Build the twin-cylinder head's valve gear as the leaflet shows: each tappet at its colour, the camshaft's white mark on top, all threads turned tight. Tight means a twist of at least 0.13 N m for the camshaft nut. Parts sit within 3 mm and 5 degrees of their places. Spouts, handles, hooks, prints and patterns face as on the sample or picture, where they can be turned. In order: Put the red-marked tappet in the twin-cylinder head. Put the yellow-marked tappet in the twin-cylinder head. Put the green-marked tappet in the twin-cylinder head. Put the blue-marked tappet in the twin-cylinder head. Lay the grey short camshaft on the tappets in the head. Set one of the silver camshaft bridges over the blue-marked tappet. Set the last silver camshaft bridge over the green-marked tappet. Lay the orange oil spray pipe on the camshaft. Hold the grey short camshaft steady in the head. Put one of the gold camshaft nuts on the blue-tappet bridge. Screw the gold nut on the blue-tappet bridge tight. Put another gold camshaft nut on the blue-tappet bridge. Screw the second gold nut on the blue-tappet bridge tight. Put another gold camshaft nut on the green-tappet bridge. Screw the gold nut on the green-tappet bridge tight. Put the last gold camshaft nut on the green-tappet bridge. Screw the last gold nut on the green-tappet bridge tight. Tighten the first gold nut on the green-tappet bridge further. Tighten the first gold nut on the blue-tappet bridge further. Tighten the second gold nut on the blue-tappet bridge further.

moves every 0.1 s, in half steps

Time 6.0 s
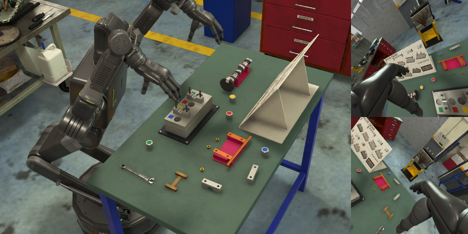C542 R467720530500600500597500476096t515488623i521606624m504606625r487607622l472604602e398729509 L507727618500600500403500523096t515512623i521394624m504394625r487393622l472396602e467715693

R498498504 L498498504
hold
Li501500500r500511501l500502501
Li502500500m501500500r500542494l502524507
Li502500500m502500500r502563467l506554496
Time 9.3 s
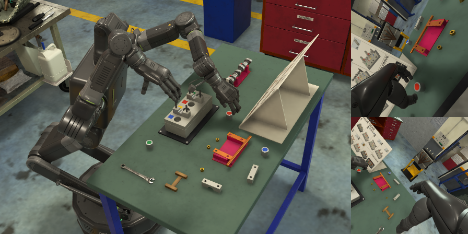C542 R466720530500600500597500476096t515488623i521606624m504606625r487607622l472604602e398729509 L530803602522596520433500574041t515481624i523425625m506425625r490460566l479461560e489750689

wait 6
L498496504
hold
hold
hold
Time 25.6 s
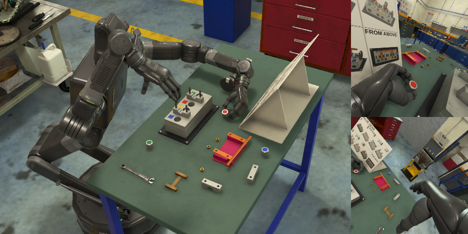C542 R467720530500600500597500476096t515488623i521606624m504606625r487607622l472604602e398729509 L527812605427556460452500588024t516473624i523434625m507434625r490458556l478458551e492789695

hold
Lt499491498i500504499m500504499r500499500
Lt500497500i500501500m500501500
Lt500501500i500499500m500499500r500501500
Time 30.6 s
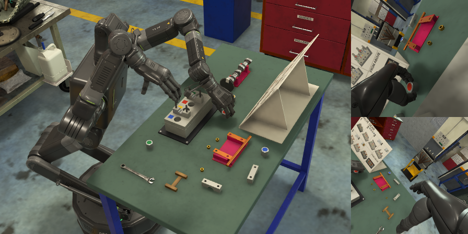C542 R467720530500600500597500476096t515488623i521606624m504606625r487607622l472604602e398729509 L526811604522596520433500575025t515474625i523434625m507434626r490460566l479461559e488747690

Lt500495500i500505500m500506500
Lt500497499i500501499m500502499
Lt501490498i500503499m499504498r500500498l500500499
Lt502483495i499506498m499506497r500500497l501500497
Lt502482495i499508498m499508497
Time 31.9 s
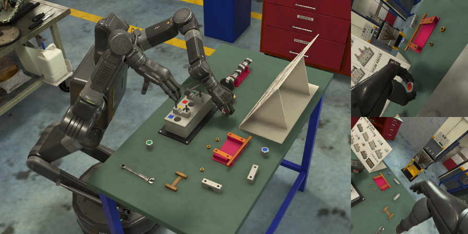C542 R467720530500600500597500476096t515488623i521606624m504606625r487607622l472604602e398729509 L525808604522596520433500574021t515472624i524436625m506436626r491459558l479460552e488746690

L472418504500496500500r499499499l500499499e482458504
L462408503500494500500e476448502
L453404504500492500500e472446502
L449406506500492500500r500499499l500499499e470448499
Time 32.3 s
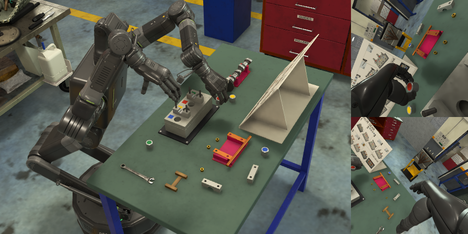C542 R466720530500600500597500476096t515488623i521606624m504606625r487607622l472604602e398729509 L518789604521596520430500572021t515472624i523436625m506436626r490458557l479459552e483735691

L441414505500490500500e468448499
L429424506498488500500
L413448506498486500500
L405478508500484500500
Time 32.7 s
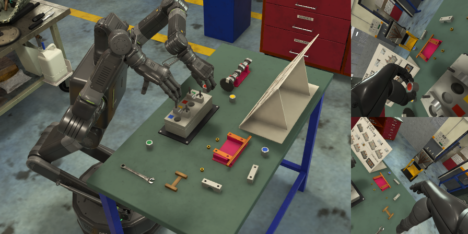C542 R466720530500600500597500476096t515488623i521606624m504606625r487607622l472604602e398729509 L503774605520596521424501566021t515472624i523436625m506436626r490458556l478458551e476725691

L415514507500484502500e477472482
L439546507500488502500
L465562505
L488558503
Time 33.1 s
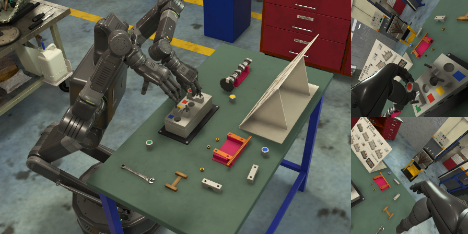C542 R467720530500600500597500476096t515488623i521606624m504606625r487607622l472604602e398729509 L490782606518596522419501559021t515472624i523436625m506436626r490458556l478458551e474722688

L496546502
L498530502
L498518502
L498512502
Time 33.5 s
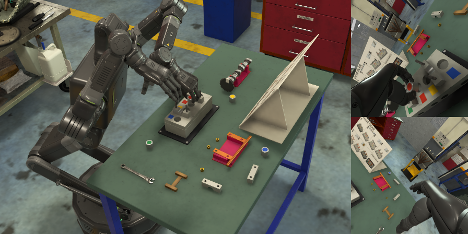C542 R467720530500600500597500476096t515488623i521606624m504606625r487607622l472604602e398729509 L490790606517596522419501559021t515472624i523436625m506436626r490458556l478458551e476725686

L498508504
L500504504
hold
L500498502
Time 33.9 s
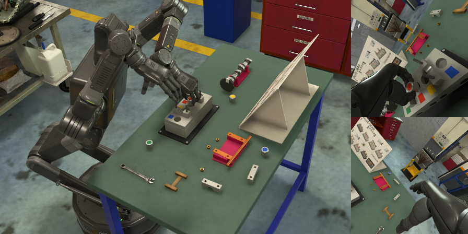C542 R467720530500600500597500476096t515488623i521606624m504606625r487607622l472604602e398729509 L490791606517596522419501559021t515472624i523436625m506436626r490458556l478458551e477726686

L498498502
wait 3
L498498502
L498500502
L498502502
L498502502
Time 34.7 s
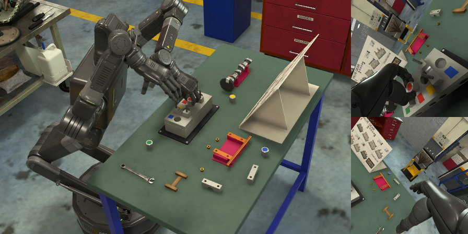C542 R467720530500600500597500476096t515488623i521606624m504606625r487607622l472604602e398729509 L489792606517596522419501559021t515472624i523436625m506436626r490458556l478458551e477726686

L500504502
L500506502
L498506502e498498496
L498508502
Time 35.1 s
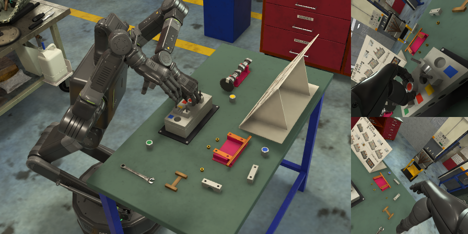C542 R467720530500600500597500476096t515488623i521606624m504606625r487607622l472604602e398729509 L490794606517596523419501559021t515472624i523436625m506436626r490458556l478458551e477726685

L498504502
L498502502
L498502502
hold
hold
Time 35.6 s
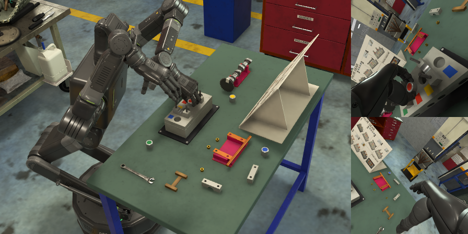C542 R466720530500600500597500476096t515488623i521606624m504606625r487607622l472604602e398729509 L490794606518596522419501559021t515472624i523436625m506436626r490458556l478458551e477726685

Lt501487497i499506498m500507497r500499500
L498500504t500496499i500502499m500502499r500499500
L498498504t500501500i500499500m500499500r500501500
L498496504t500501500i500498500r500501500
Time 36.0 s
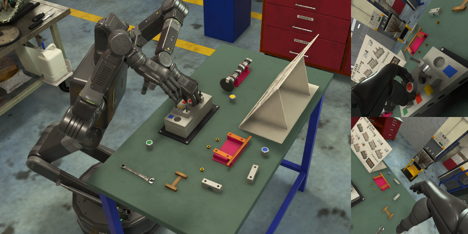C542 R467720530500600500597500476096t515488623i521606624m504606625r487607622l472604602e398729509 L490794606517596522419501559024t514474624i523435625m506435626r490458556l478458551e477726685

L498488502t500501500i500498500m500498500
L500476502t500502500i500497500m500498500
L505454506498500500500t500505500i500495500m500493500r500500501l500501501
L517434512498502502500t501507500i500492501m500491500r500502503
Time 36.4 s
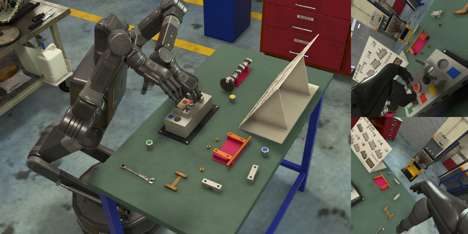C542 R467720530500600501597500476096t515488623i521606624m504606625r487607622l472604602e398729509 L490788606517596522419501559032t514477625i523430625m506430626r490458557l478459551e476725687

L540430524494506505500m500493500r500501506l500502505e493498554
L563442536491508507500i500496500l500501504
L580476545489510509500t500501500r500500503l501502504
L586512548489510509500r500500502l501500504
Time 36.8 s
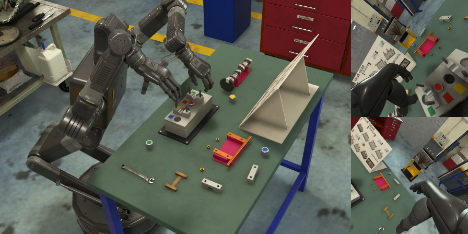C542 R467720530500600500597500476096t515488623i521606624m504606625r487607622l472604602e398729509 L504779613513598515423500564041t515481624i523425625m507425626r490459562l478461556e477728700

L586538548489510509500r500500502l501500504
L582546545489510509500e517560556
L580550545489510509500r500500502e512556549
L578550545489510509500r500500502
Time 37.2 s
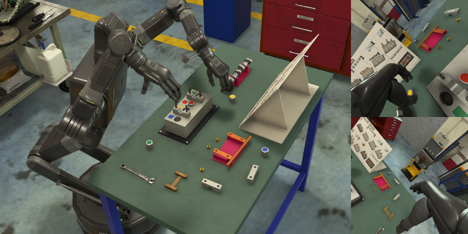C542 R467720530500600500597500476096t515488623i521606624m504606625r487607622l472604602e398729509 L522790623506600506428500570042t515482624i523425625m507425626r490459565l479461559e480741712

L575550543491510509500
L569546536491508507500
L554540529494506505500
L538534521496506504500
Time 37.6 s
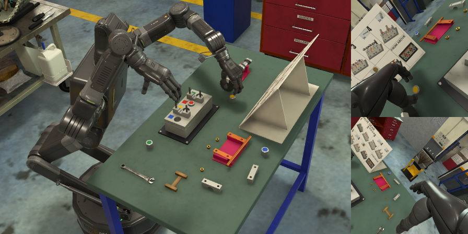C542 R467720530500600500597500476096t515488623i521606624m504606625r487607622l472604602e398729509 L535800630501600501432500574042t515482624i523425625m507425626r490459566l479461560e483752717

L517522512
L504514504498500500500
L498506502
L498504502500500500500
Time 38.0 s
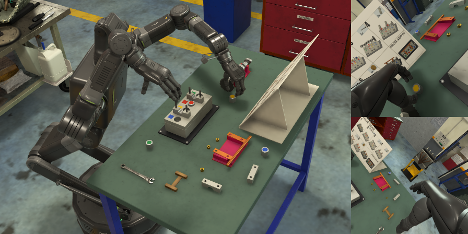C542 R467720530500600500597500476096t515488623i521606624m504606625r487607622l472604602e398729509 L537803630500600500433500574042t515482624i523425625m507425626r490459566l479461560e483755718

hold
L498500500
hold
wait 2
L498502500
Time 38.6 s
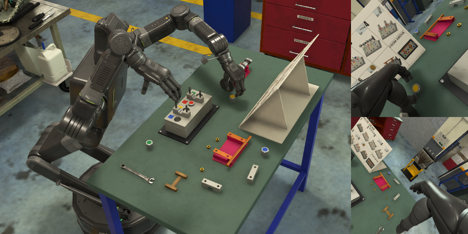C542 R467720530500600500597500476096t515488623i521606624m504606625r487607622l472604602e398729509 L537803630500600500433500574042t515482624i523425625m507425626r490459566l479461560e483756718

L496510500
L496518500
L498520500
L498518500
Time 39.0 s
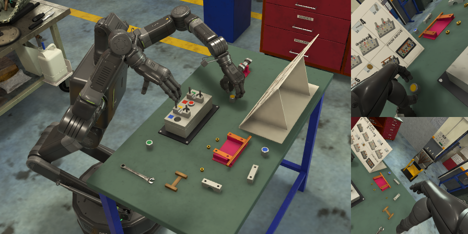C542 R467720530500600500597500476096t515488623i521606624m504606625r487607622l472604602e398729509 L536807630500600500433500574042t515482624i523425625m507425626r490459566l479461560e484757718

L498518502e500500500
L498514502e500500500
L498508502
hold
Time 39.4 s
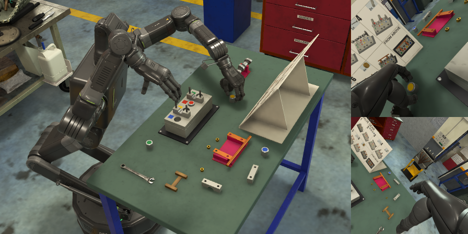C542 R467720530500600500597500476096t515488623i521606624m504606625r487607622l472604602e398729509 L536810630500600500433500574042t515482624i523425625m507425626r490459566l479461560e484758718

hold
hold
Lt500495500i500505500m500506500
hold
Lt500495500i500505500m500506500
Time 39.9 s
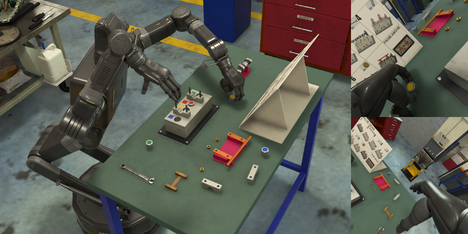C542 R467720530500600500597500476096t515488623i521606624m504606625r487607622l472604602e398729509 L536810630500600500433500574033t515477625i523429625m507430626r490459566l479461560e484758718

Lt500495500i500505500m500506500
Lt500496500i500505500m500506500
Lt500495500i500505500m500506500
Lt500500499i500505500m500501499
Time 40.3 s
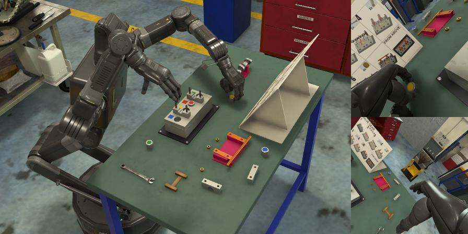C542 R467720530500600500597500476096t515488623i521606624m504606625r487607622l472604602e398729509 L536810630500600500433500574024t515474625i524435625m507435626r490459566l479461560e484758718

Li500505500
Lt500495499i500501500m500504499
Lt501488498i500502499m500506499r500500498l500500498
Lt501486498m500506499r500500497
